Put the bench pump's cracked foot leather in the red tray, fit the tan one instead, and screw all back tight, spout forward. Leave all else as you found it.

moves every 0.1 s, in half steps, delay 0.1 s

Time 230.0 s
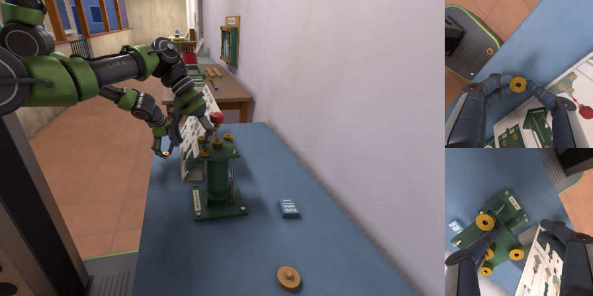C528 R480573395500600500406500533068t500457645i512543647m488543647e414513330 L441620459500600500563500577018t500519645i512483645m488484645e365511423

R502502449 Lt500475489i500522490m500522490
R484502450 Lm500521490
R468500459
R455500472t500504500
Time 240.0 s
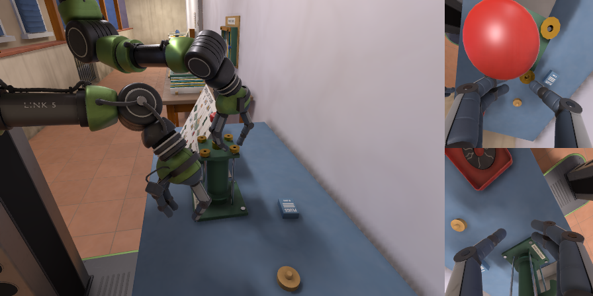C528 R480586341500600500406500534040t500470646i512528646m488528647e387511312 L506568386500600500585500552038t500529645i512473646m488474646e414509416

L454500447502396498500
L467514462502424500500m500496500
L481526484
L498528518
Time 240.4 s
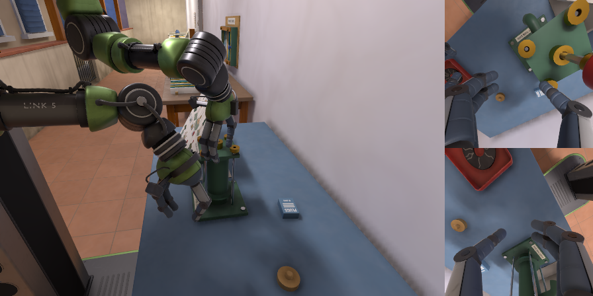C528 R480586341500600500406500534040t500470646i512528646m488528647e387511312 L499568377501600500545500589069t500543646i512458647m488458647e419506409

L511520543
L525512548
L533508538
L543504521t500505500
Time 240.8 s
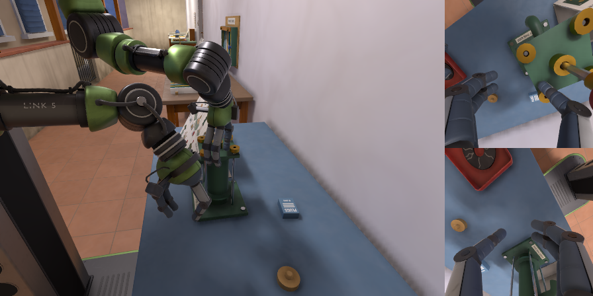C528 R480586341500600500406500534040t500470646i512528646m488528647e387510312 L500572381500600500538500593066t500540646i512457647m488458647e420505410

L546502504
L544500485t500503500
L535498471t500499500
L517498459t500496500
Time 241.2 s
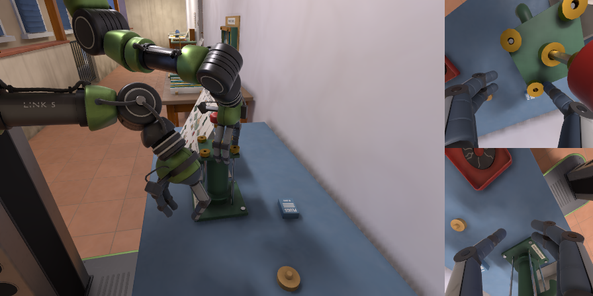C528 R479586342500600500406500534040t500470646i512528646m488528647e387511312 L506573384500600500537500593075t500549645i512457647m488458647e426503409

L500494453t500494500
L479490446t500492500
L456488448t500489500
R496498501 L435492476t500488500
